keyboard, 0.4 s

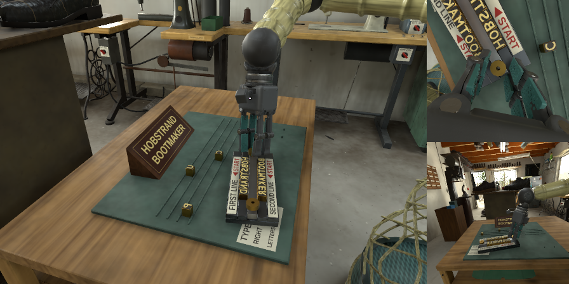R 99 372 619, -4 96 -29, -59 21 78, 34. Base. Camera 432, 0 50 86, 100 0 0

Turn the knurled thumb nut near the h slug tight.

> e3 l1 x13
